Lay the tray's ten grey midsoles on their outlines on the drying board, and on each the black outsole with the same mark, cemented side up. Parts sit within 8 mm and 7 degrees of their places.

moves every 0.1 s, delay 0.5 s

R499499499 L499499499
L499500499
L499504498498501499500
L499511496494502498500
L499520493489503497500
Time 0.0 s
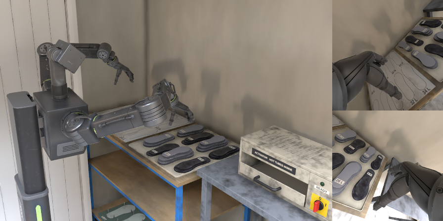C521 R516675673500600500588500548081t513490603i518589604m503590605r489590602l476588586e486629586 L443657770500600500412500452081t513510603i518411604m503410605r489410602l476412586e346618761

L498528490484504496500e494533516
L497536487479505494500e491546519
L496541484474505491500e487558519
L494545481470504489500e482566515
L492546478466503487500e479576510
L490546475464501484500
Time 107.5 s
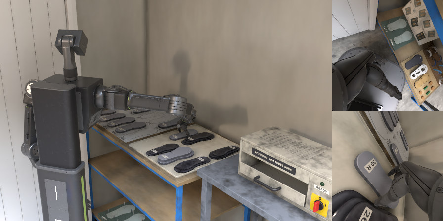C521 R526735773528594519444500583049t512496604i513579606m505537563r492534555l482533550e512660683 L391833739583548471522425437081t513510603i518411604m503410605r490410602l476412586e329731713

Ri500496500
Ri500495500
Ri500495500
hold
Rt503505501i500498500
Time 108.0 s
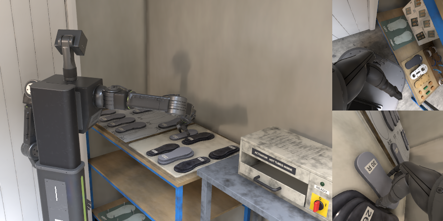C521 R526736773529594518444501583046t510498604i513575605m505537563r492534555l482533550e512660684 L390833739583548471522425437081t513510603i518411604m503410605r490410602l476412586e329731713

R499501501t503511501i500494499m500500498r500500499l501500499
R499500501t504516501i501489499m500500497r500500497l501500498
R499495501t504518501i501488499
R499489501t504518501i501488499m500500497l501500498
R496481504t503518500i501487498r500500498l501500498
R493472510t500516500i501486498m500500497r500500498
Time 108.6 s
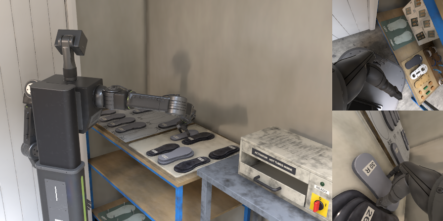C521 R526736773529594518444501583042t510498604i513569605m505537563r492534555l482533550e512660684 L390833739583548471522425437081t513510603i518411604m503410605r490410602l476412586e329731713

R486472522r500500498l500500498
R479480539500499500500
R471489553t500513500i501486498m500500498r500500498l500500498
R467495562e507494557 Le500500499
R464497566501499500500
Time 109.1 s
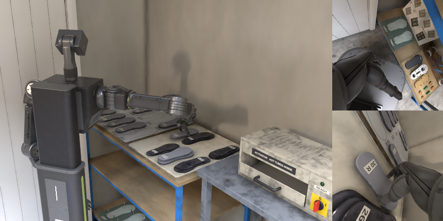C521 R525732774528594519444500583037t512503605i513568605m505537558r492534552l483533547e511660683 L391833739583548471522425438081t513510603i518411604m503410605r490410602l476412586e329731713

R464497567m500500498r500501498l500501499
R464498567501498499500
R464498567
R465499564t499513499i501489498m500501499r499501499l500501499
R467499557501499500500e483498559
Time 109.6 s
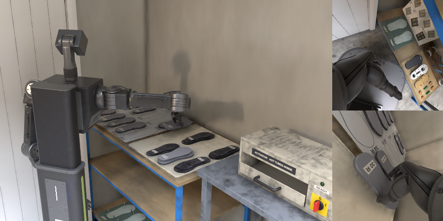C521 R516727791528594519443500582035t511503605i513565605m505537555r492534549l482533545e513659694 L391833739583548471522425437081t513510603i518411604m503410605r490410602l476412586e329731713

R473499547501499500500t500514499i502487498r500501499
R480498535
R487499523
hold
R496499505
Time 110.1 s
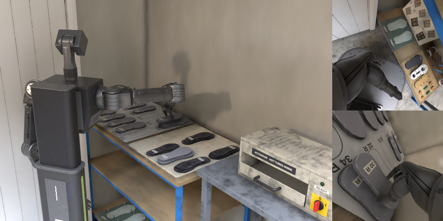C521 R503726818528594520441500581034t511505604i513565605m505537553r492535547l482534543e512657721 L391833739583548471522425438081t513510603i518411604m503410605r490410602l476412586e329731713

hold
hold
hold
R493499506
R488500514
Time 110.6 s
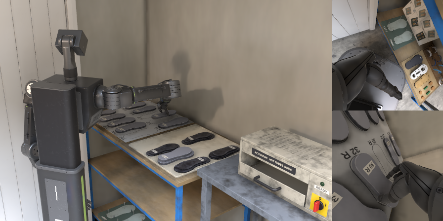C521 R497726830527594520441500581033t510505604i514564605m505538553r492536547l482535543e507657735 L391833739583548471522425438081t513510603i518411604m503410605r490410602l476412586e329731713

R481500523500501500500
R476501530500502500500
R470501536500503499500
R467501540e471502540
R468502540500502499500t502513500i500488498l500501500e468504540
R471505536501502500500e468507537
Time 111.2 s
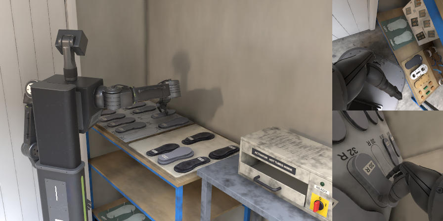C521 R495726832527594521441500580033t510506604i514564605m505538553r492536547l482535543e506657737 L391833739583548471522425437081t513510603i518411604m503410605r490410602l476412586e329731713

R479509525501502500500e476510525
R487512514e484511516
R494514505
R498513501t501509500i501491499
R500510500t500503500i500497500
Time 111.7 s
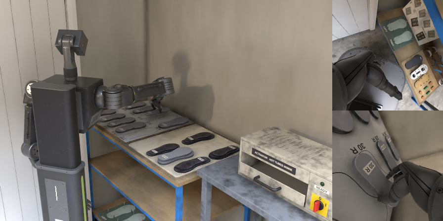C521 R485727846528594519443501582032t510506604i514564605m505538553r492536547l482535543e496659751 L391833739583548471522425438081t513510603i518411604m503410605r490410602l476412586e329731712

R500507500t500499500i500501500
Rt500499500i500501500
Rt500498500i500501500
R499500499t500498500i500502500
Rt500495500i500507500m500500501r500499501l500499501
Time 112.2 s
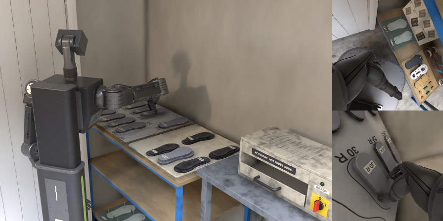C521 R480732853528594519444500583032t511506605i513564605m505538553r492536547l482535543e490662758 L391833739583548471522425438081t513510603i518411604m503410605r490410602l476412586e329731713

Rt501490500i500516500m500499505r500498503l500500502
Rt501492500i499512500m500498506r500499505l500499503
Rt501498499m500499506l501498505
Rt501503500m500500505r500500502
Rt501503500r500500502l500500502
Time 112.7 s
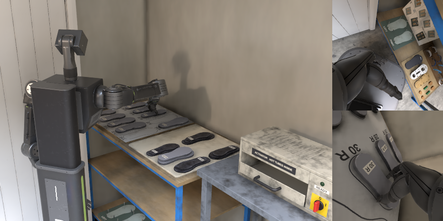C521 R480734853528594519444500583037t511503605i513567606m505538553r492536547l482535543e489664758 L391833739583548471522425438081t513510603i518411604m503410605r490410602l476412586e329731713

Rl500500502
Rt500501500r500500502
hold
Rr500500502
hold
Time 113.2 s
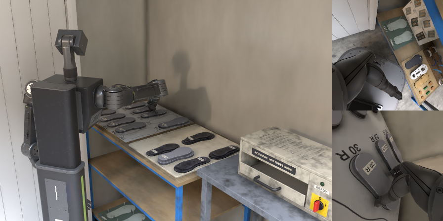C521 R480734853529594519444500583050t512496605i512581606m505536560r492534552l482533548e489664758 L391833739583548471522425438081t513510603i518411604m503410605r490410602l476412586e329731713

hold
hold
hold
R499499498
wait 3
R499495499
R499491499
R499486499
R499483498t500497500i500503500
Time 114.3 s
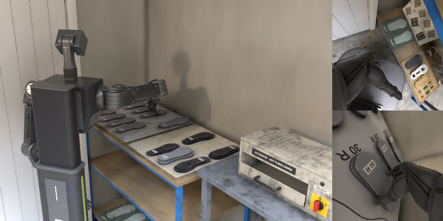C521 R480734853529594519444500583048t513498605i512581606m505536562r492534555l482533550e489664758 L391833739583548471522425438081t513510603i518411604m503410605r490410602l476412586e329731713

R501481494
R502482487
R505486474499500501500e518482481
R508491461
R512494447499500502500
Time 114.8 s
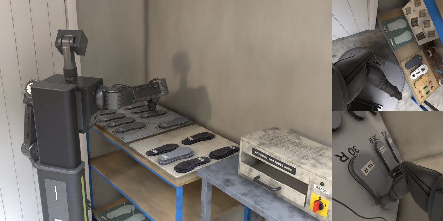C521 R480732853529594519444500583048t513498605i512581606m505536562r492534555l482533550e490663758 L391833739583548471522425438081t513510603i518411604m503410605r490410602l476412586e329731713

R514497437498500502500
R515498431498499502500
R514498429498499502500e531493438
R514499428498499503500e528501434
R514498428498499503500e524507429
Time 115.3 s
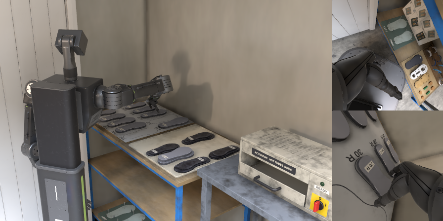C521 R482726844528594519444500583053t513495605i512584605m505536562r492534555l482533550e495656752 L391833739583548471522425438081t513510603i518411604m503410605r490410602l476412586e329731713

R515498428
R515498428497499502500
R515498428497499502500
R515499428
R515499429498499502500
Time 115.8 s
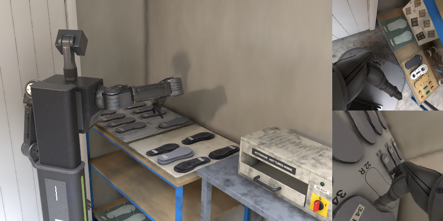C521 R488725818526595518444500583053t513495605i512584605m505536562r492534555l482533550e509652729 L391833739583548471522425437081t513510603i518411604m503410605r490410602l476412586e329731713

R515499429498499503500
R515499428e479518422
R515498428497499503500e473519425
R515498429e466521426
R515499429498499502500
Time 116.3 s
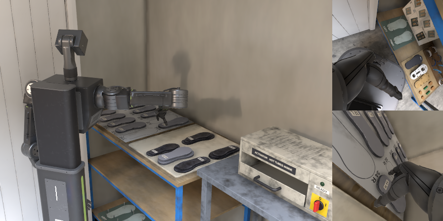C521 R494725792523596516443500582053t513495605i512584605m505536562r492534555l482533550e514657699 L391833739583548471522425438081t513510603i518411604m503410605r490410602l476412586e329731713

R515499429498499502500
R515498429498499502500
R515498428497499502500e453509450
R516499428497499502500e452508455
R516499429
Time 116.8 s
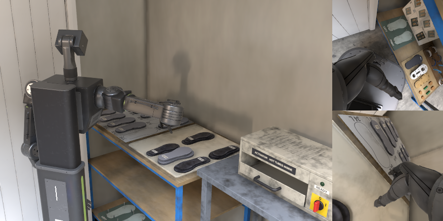C521 R501724761520597514442500582053t513495605i512584605m505536562r492534555l482533550e506664668 L391833739583548471522425437081t513510603i518411604m503410605r490410602l476412586e329731713

R516499430498500503500
R514499436
R513498443498499502500e473487481
R510498456e485477488
R507499468498499501500e493474493
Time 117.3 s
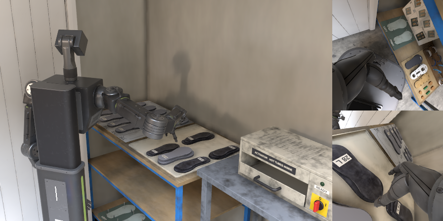C521 R507724732517598513441500581053t513495605i512584605m505536562r492534555l482533550e488669645 L391833739583548471522425437081t513510603i518411604m503410605r490410602l476412586e329731713

R505499481e497481496
hold
hold
hold
hold
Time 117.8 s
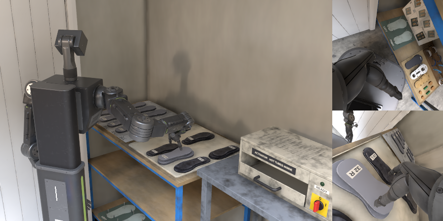C521 R512723709515598511441499580053t513495605i512584605m505536562r492534555l482533550e474667635 L390833739583548471522425437081t513510603i518411604m503410605r490410602l476412586e329731713

hold
hold
R499500502
R499500503
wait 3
R498508502500501500500
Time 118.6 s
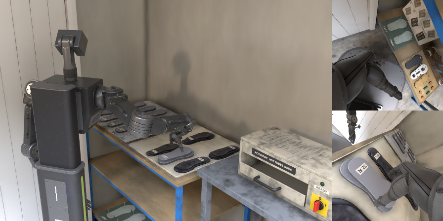C521 R513723706514598510441500580053t513495605i512584605m505536562r492534555l482533550e473662634 L391833739583548471522425437081t513510603i518411604m503410605r490410602l476412586e329731712

R497517503
R497522503
R498522502500501500500
R499517501
R499512501t500502500i500499500
R499507501t500505500i500497500
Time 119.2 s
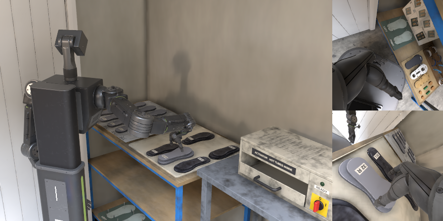C521 R513724706514598510441500580053t513495605i512584605m505536562r492534555l482533550e473662634 L391833739583548471522425437081t513510603i518411604m503410605r490410602l476412586e329731712

R499504501i500497500
R499502501t500504500i500496500
Rt500504500i500496500
Rt500504500
Rt500504500i500497500
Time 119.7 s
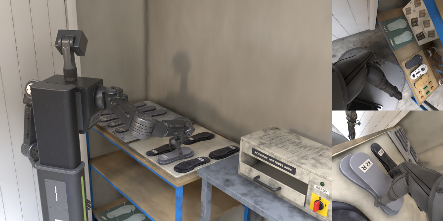C521 R513732707514598510442500581052t513496605i512583606m505536562r492534555l482533550e475665635 L391833739583548471522425437081t513510603i518411604m503410605r490410602l476412586e329731712

Rt500501500i500499500
Rt500506501i500494501m500500499r500500499l500500499
Rt501512500i501488500m500500497r500500497l500500498
Rt501514500i501486500l501500498
Rm500500497r500500498l501500498
Rt500514499i500487500m500500497r500500498l501500498
Rr500500498l500500498
R499497500m500500497r500500498l500500498
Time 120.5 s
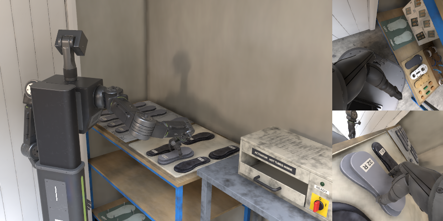C521 R512733707514598510442500581042t513503605i512577606m505536562r492534555l482533550e475665635 L391833739583548471522425437081t513510603i518411604m503410605r490410602l476412586e329731712

R499493500
R499487500t500511500i501487500m500500498r500500498l500500498
R499483507
R499481517t501513499i502485499m500501498r499501498l500501498
R499484532
R500489546
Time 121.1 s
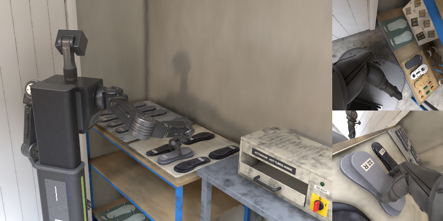C521 R512733707514598510442500581037t513506605i512575606m505537556r492534551l482533546e475665635 L391833739583548471522425437081t513510603i518411604m503410605r490410602l476412586e329731712

R500494558i500488500r500501499l500501499
R499497565
R499499569
R498499570e544501546
R498499571
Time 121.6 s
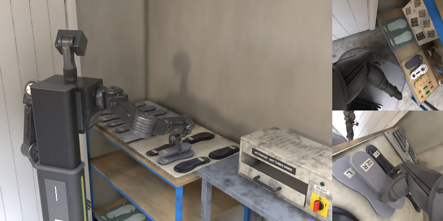C521 R512727711514598510442500581036t513507605i513572606m505537553r491535548l482534543e477663636 L390833739583548471522425437081t513510603i518411604m503410605r490410602l476412586e329731712

R498498571501499499500
R499499570
R499499570t501514499i501486499r500501500
R499499570
R498499570
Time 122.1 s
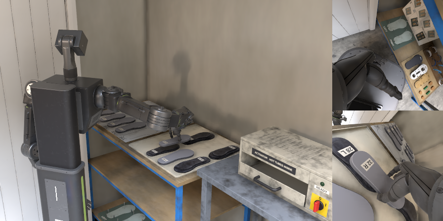C521 R513726736514599509442500581034t513508605i513572606m505538553r492535547l482535543e494662650 L391833739583548471522425437081t513510603i518411604m503410605r490410602l476412586e329731712

R498499570
R499499570
R499499570
R499498570e504497570
R499498566e499497567
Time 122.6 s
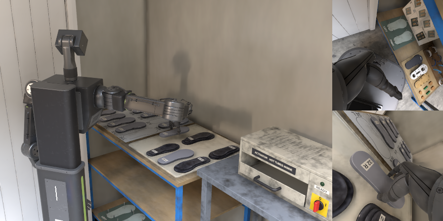C521 R513726764514599510441500581033t513509605i513571606m505538553r492536547l482535543e508660674 L391833739583548471522425437081t513510603i518411604m503410605r490410602l476412586e329731713

R499498560e495498561
R499498549501500499500e493500550
R499498537
R499498524
hold
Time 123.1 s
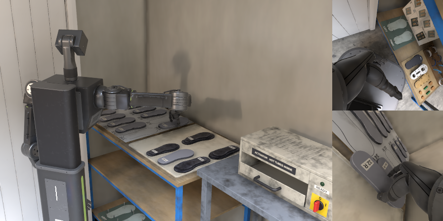C521 R513726789514599510441500581033t513509605i513571606m505538553r492536547l482535543e514659701 L391833739583548471522425437081t513510603i518411604m503410605r490410602l476412586e329731713

hold
hold
R499499500
hold
R498499501
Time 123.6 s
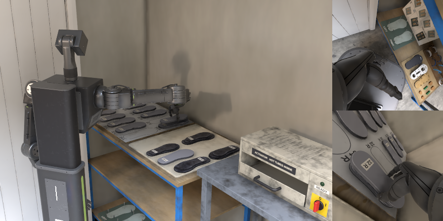C521 R513726811513599510441500580032t513509605i513571606m505538553r492536547l482535543e512659720 L391833739583548471522425438081t513510603i518411604m503410605r490410602l476412586e329731712

R494499506
R489500513t500512499
R482501521
R476501528
R471501535
R468502538
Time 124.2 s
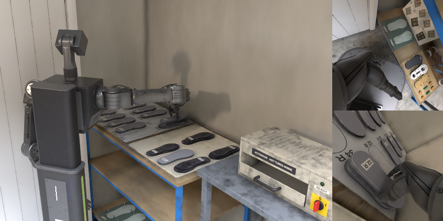C521 R513726812514598510441500581032t513509605i513571606m505538553r492536547l482535543e511659721 L391833739583548471522425438081t513510603i518411604m503410605r490410602l476412586e329731712

R470504537e482501538
R473507533
R481510523
R488513512
R495514504
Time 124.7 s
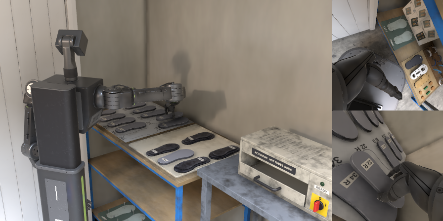C521 R505727823514599510441500580032t513509605i513571606m505538553r492536547l482535543e509659730 L391833739583548471522425438081t513510603i518411604m503410605r490410602l476412586e329731713

R497514501t500510499i501490499
R499510500t500503500i500497500
R499507500t500499500i500501500
Rt500499500i500501500
R499501499500501500500t500498500i500501500
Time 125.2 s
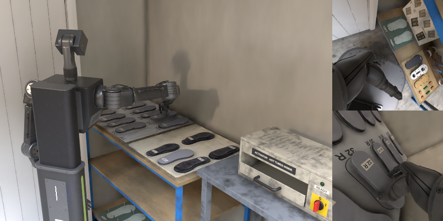C521 R497731833514599510441500581032t513509605i513571606m505538553r492536547l482535543e503661742 L391833739583548471522425438081t513510603i518411604m503410605r490410602l476412586e329731713

Rt500498500i500502500
Rt500493500i500506500m500500501r500499501l500500501
Rt500489500i500512500m500499505r500500503
Ri500509500m500500505r500498505l500499503
Ri500503500m500500505r500499503l501498505
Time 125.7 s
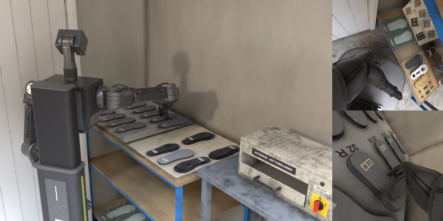C521 R497735833514598510441500581036t513507605i513573606m505538553r492536547l482535543e502664743 L391833739583548471522425438081t513510603i518411604m503410605r490410602l476412586e329731713

Rt500499500m500500505r500498503
Rr500499503l500500503
Rl500500501
Rm500500501r500500502l500500501
Rl500500501
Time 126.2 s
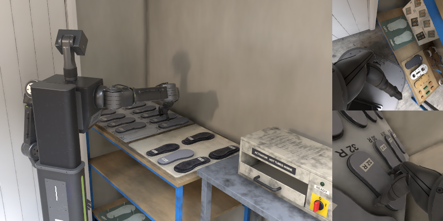C521 R497735833514599510441500581053t513496605i513585605m505537557r492535551l482534545e502664743 L391833739583548471522425438081t513510603i518411604m503410605r490410602l476412586e329731713

Rr500500501
Rl500500501
hold
hold
R498498498
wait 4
R499495499
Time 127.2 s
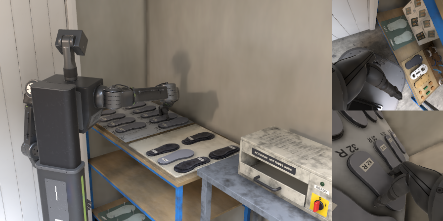C521 R497735833514599510441500581051t513495605i513581606m505537562r492533555l482533550e502664743 L391833739583548471522425438081t513510603i518411604m503410605r490410602l476412586e329731713

R499491499
R499486499
R499483498t500497500i500505499
R499481495
R500480489
R502484476
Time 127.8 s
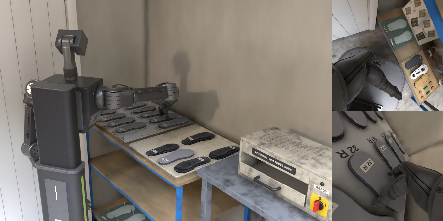C521 R497734833514599510441500581051t513495605i513581606m505537562r492533555l482533550e502663743 L391833739583548471522425438081t513510603i518411604m503410605r490410602l476412586e329731713

R504489462e516485465
R505495447
R506497437
R506499431
R507499428
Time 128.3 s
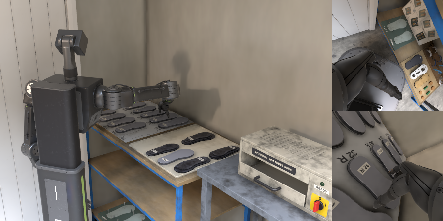C521 R497729832514598510441500581056t513493604i513585605m505537562r492533555l482533550e504660740 L391833739583548471522425438081t513510603i518411604m503410605r490410602l476412586e329731713

R507500428
R506500427
R506499428
R507499428
R507499428e485514425
